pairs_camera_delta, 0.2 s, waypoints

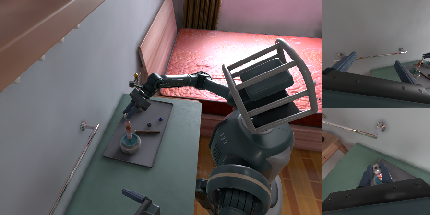R -162 33 1068, -66 74 14, -51 -58 64, 24. L -132 274 607, -86 -23 46, 51 -46 73, 110. Base. Camera 1769, 0 -74 -68

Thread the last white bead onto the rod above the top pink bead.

R: position x=+1 y=+8 z=+7 grip=-24 | L: position x=+0 y=+0 z=+0 | base forward=+0 left=+0 turn_left=+0.0
